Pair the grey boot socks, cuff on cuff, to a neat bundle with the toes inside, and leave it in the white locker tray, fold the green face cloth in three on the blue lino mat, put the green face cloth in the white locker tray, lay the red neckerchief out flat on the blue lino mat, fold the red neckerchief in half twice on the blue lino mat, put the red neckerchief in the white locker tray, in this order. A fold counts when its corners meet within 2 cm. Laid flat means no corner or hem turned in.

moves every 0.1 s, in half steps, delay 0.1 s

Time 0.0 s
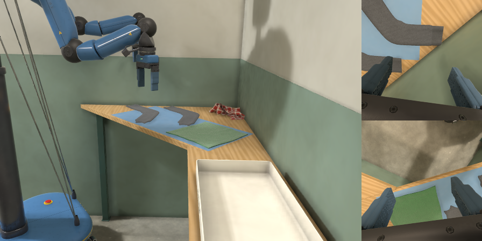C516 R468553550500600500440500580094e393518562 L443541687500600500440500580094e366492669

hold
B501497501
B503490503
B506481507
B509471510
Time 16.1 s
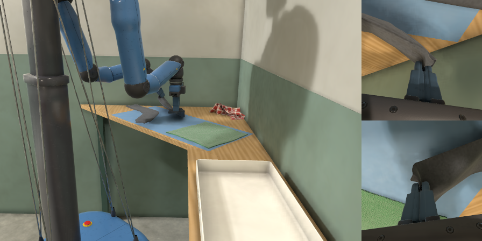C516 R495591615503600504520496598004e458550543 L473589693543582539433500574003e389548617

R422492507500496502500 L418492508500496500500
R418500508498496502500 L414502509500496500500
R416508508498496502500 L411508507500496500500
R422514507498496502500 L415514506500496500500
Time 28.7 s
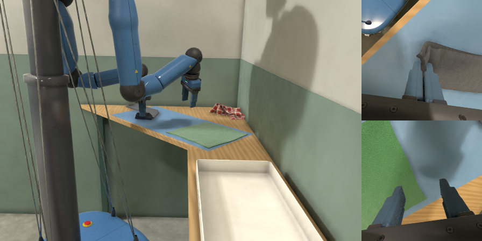C516 R512579596494595530449472581059e456551533 L454601625502600508510492599006e374552601

L497456513478490503500
L498474509488494503500
L500492502496498501500
L500500500
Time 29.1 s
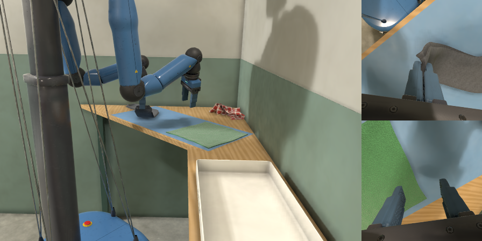C516 R512579596494595530449472581059e456551533 L453594627501600495504505600006e378551603

hold
hold
L494480530500490492500
L491460561499480486500
L488458574499478484500
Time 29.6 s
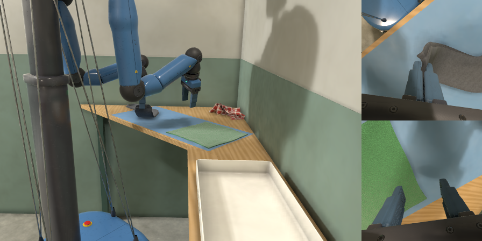C516 R512579596494595530449472581059e456551533 L453592629504600495501505600006e378551604

L487466579499480486500
L487478581498480492500
L487488583497480497500
L487502583494480499500
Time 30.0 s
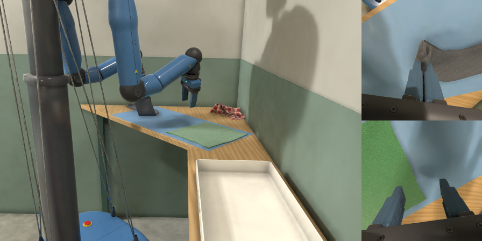C516 R511579596494595530449472581059e456551533 L450585647514599495485507599006e379551607

L487514581491480504500
L488526576485480507500
L489534570484482510500
L490538556488484509500
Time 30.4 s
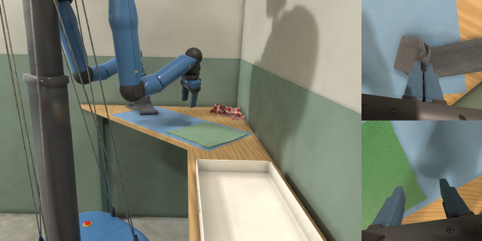C516 R512579596494595530449472581059e456551533 L448587662514599491472513595006e385549616

L492538539491486504500
L495540526492486502500
L496540517494488501500
L498538517496488501500
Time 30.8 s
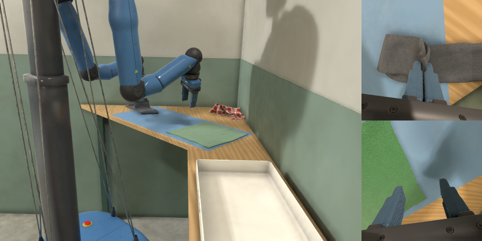C516 R512579596494595530449472581059e456551533 L446597674511598481459522589006e389546624

L497536515496488501522
L498522509
hold
hold
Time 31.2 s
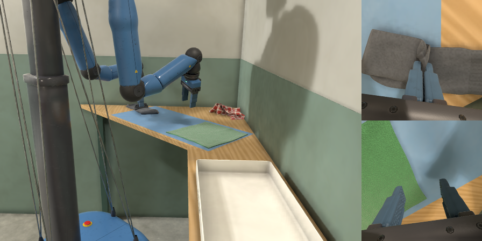C516 R512579596494595530449472581059e456551533 L445604677512597479452524585006e389546626

hold
hold
L498500502502500500500
L493502514513498501500
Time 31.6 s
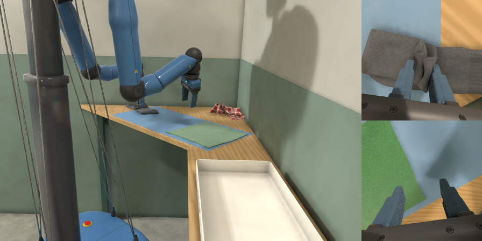C516 R511579596494595530449472581059e456551533 L445604677512597479453524585028e389546626

L486504528528498504500
L480506531534498507500
L482500529532498505500
L489474517523500503500
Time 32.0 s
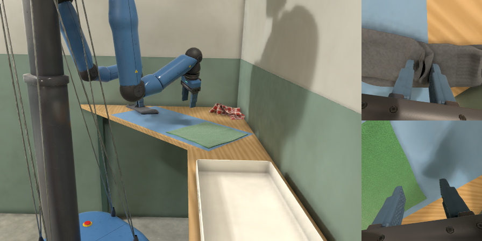C516 R512579596494595530449472581059e456551533 L442605682509600496451508587028e387547622

L498448502513500501503
L509440486505502503500
L518444469501508504509
L532464448499516504500
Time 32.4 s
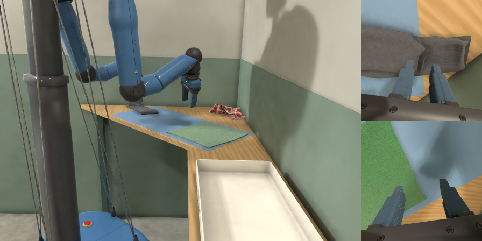C516 R511579596494595530449472581059e456551533 L442596683507599508451497587028e385548619

L542486429497524507516
L546496420498526509500
L546498420498526509507
L546496420498526509500
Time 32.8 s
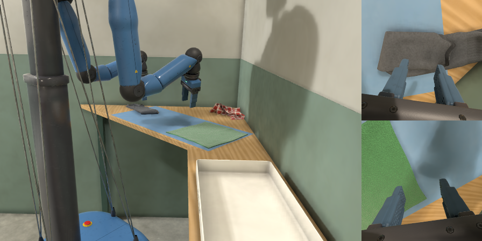C516 R511579596494595530449472581059e456551533 L450591669503600506466495594044e388548615

L543496427498526509500
L527498455499516504500
hold
L500500498
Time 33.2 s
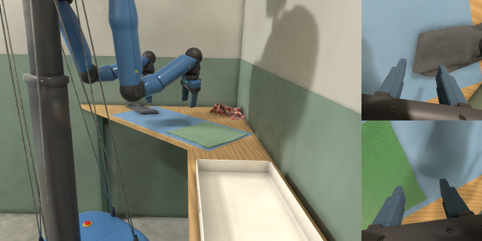C516 R512579596494595530449472581059e456551533 L459590654499600506483494598051e391548613

hold
L500504500
L498530500504500499500
L496556501508500500500
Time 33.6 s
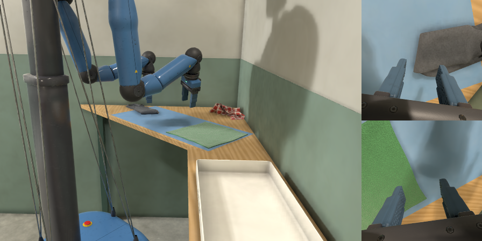C516 R511579596494595530449472581059e456551533 L459590654499600505483495598051e391548613

L496566501509500502500
L496562501509500502500
L498548500
L500532500
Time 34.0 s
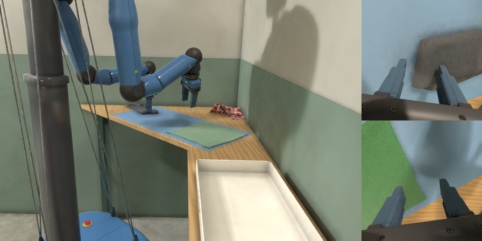C516 R512579596494595530449472581059e456551533 L458604654498599511483489598051e389549610

L500516500
L500504500500500500487
L497504507
L497504513500500500474
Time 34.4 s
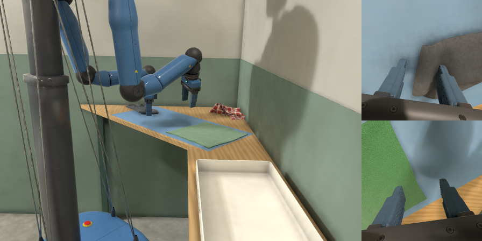C516 R511579596494595530449472581059e456551533 L458608654498599512483488598051e389549610

L496504517
L496504519500500500460
L498504517
L497504513498500500490
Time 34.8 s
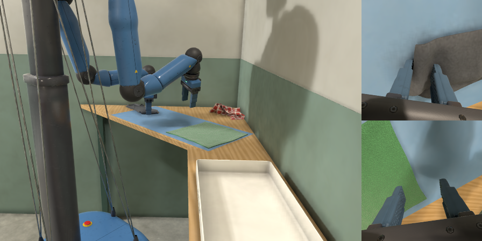C516 R511579596494595530449472581059e456551533 L457608658498599513483487598025e389549611

L497506505498500500494
L497506503498500500494
L497506503498500500494
L498506500498500500495
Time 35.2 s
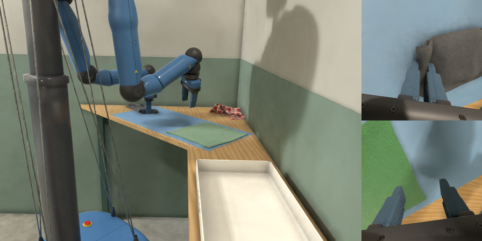C516 R511579596494595530449472581059e455551533 L457607659498599513483487598011e389549612

hold
L496504501500498500500
L493488506499492496500
L488468509501484494500
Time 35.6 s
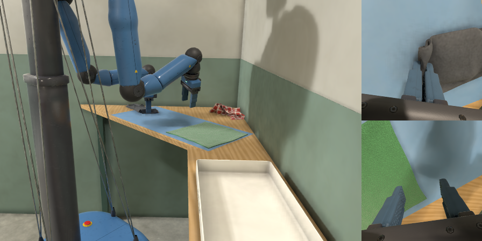C516 R511579596494595530449472581059e456551533 L457607660498599512483487598008e389549612

L487456513500478492500
L488456513500480492500
L492472508501488496500
hold
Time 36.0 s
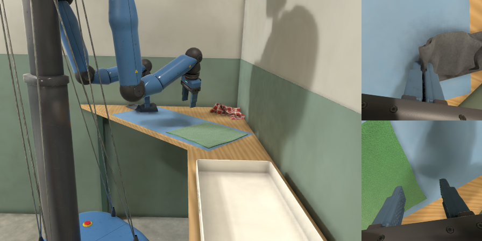C516 R512579596494595530449472581059e456551533 L455599662502599513468488594007e387549611

hold
hold
hold
hold
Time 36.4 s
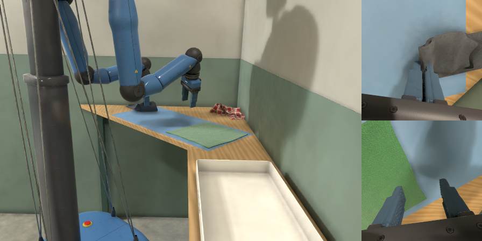C516 R512579596494595530449472581059e456551533 L454598663502599513467488594007e386549611

L482480518501486494500
L463462539501474487500
L453462549501470487500
L452472553501470487500
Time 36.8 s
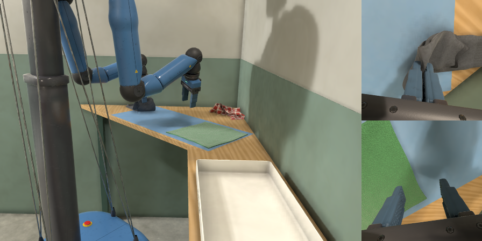C516 R512579596494595530449472581059e456551533 L451594667506599514457490590007e384550611

L450484554503470487500
L452496553503470487500
L456508551504470489500
L459518546502470489500
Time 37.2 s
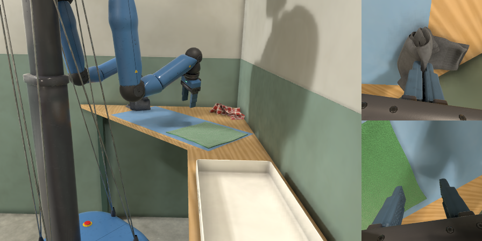C516 R511579596494595530449472581059e456551533 L439590680513597518435494576007e379550611

L465526536502470489500
L473530528504472489500
L482534520504474489500
L487534513502478489540
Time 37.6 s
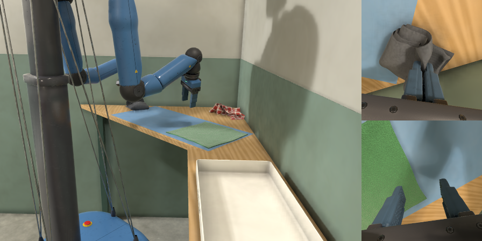C516 R511579596494595530449472581059e456551533 L432597688516596523420500560007e376551610

L491520506501486494500
L497506503
hold
hold
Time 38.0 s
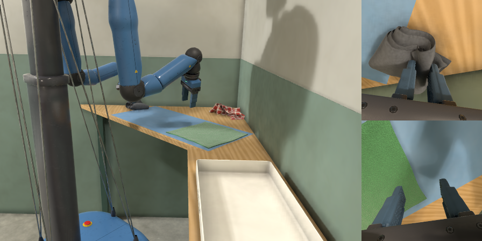C516 R511579596494595530449472581059e456551533 L430600689518595525415503552030e375551609

hold
R495500505
R470500531499498504500 L492500502
R445500559499496506500 L485502505
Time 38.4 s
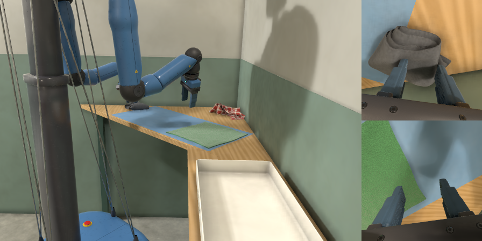C516 R510579597494595530449472581059e455551533 L430600689518595525415502553047e375551609

R436498571499496506500 L481502508
R432498574500496508500 L481502508
R432498574502496508500 L481502506
R434500572502496508500 L483502506
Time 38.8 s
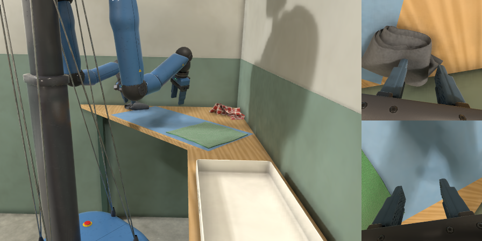C516 R496579613488595528448470580059e457551537 L426601691518595525415502553047e374551608

R434500572500496508500 L483502506
R434498574502496508500 L483498506
R438502579501496506500 L484478503
R440506581501498504500 L488456501
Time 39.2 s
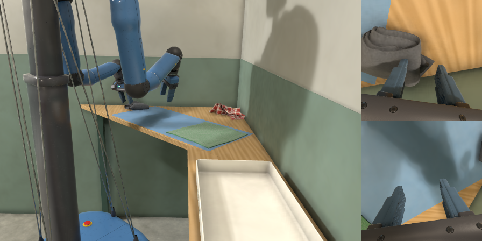C516 R482579629482594528447467578059e458550544 L422600692518595525415502553047e373551608

R442508582 L491442496
R442508582502500502503 L489438494
R444510582507500505500 L470452494504492499500
R446512579512500508505 L449472493508484498500
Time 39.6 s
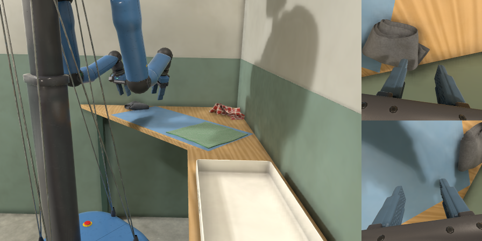C516 R469581647480594529447465577059e459548555 L419588691518595526415502552047e373551608

R445514578515500511500 L430490491510478498500
R447514577519500512504 L420500491512474497500
R447514577521500512500 L416502490512472497500
R452514572519502512500 L422502490510474498500
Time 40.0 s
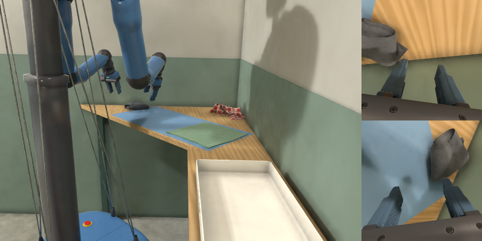C516 R457585664473588539450453573068e458545563 L403586689515592536407501536047e368552598

R471508545512502508500 L452502494506484501500
hold
hold
L500500500500500500500
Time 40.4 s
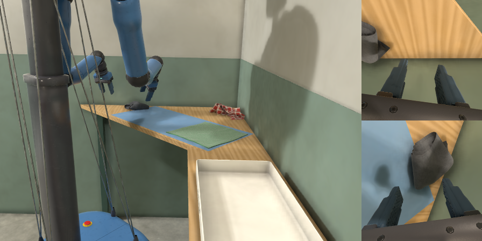C516 R451586672470584545453446570068e457543567 L395586688511591541404500527047e366551590

hold
hold
R491528514502500502500
R483556526505500503500
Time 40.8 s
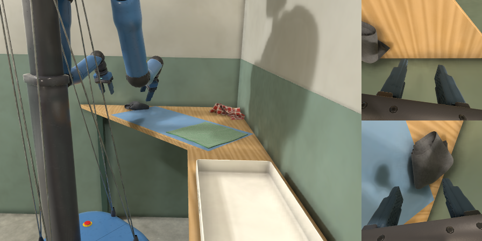C516 R451587673469584545453445569068e457543567 L395586688511591541404500527047e366551590

R481560527505500503500
R483552524
R484542522
R487532517
